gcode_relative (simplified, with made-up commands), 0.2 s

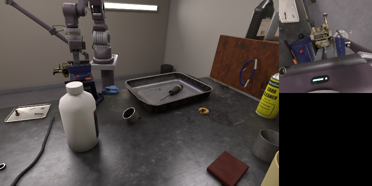R 342 -84 1001, 4 -3 -100, -92 -38 -3, 11. Camera 1059 171 1256, -89 6 -46, 5 100 3

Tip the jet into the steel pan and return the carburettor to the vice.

G91 G1 X-1.2 Y3.0 Z-0.3 A0.0 B0.0 C0.0 S0.0
